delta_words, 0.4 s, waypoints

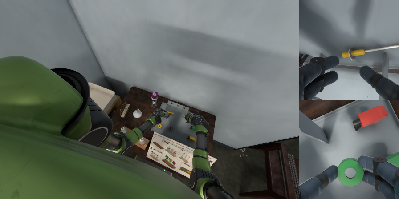R 347 930 350, 23 94 25, 73 0 -68, 26, tips 0 -22 145, 12 20 146, -12 23 146. L 162 967 432, 68 69 27, -53 20 83, 28, tips 0 23 145, 12 -22 147, -12 -22 146. Base. Camera 1043, 0 86 52, 100 0 0

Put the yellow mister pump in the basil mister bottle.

R right 0 close 14t500516494i500486495m500484495 L right 48 down 14 away 18 tipaway 16 cw 24 tipleft 23 close 1t500500500i500500500m500500500 B500500500
